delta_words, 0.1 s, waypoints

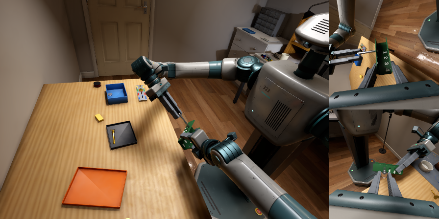R 108 523 594, 66 65 -37, -42 -9 -90, 24. L 154 577 491, -25 65 72, 65 66 -37, 50. Camera 1520, 6 64 76, 100 -10 0

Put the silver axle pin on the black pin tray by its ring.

R left 18 up 18 away 9 tipaway 0 close 24 L right 1 up 1 near 1 ccw 1 close 10
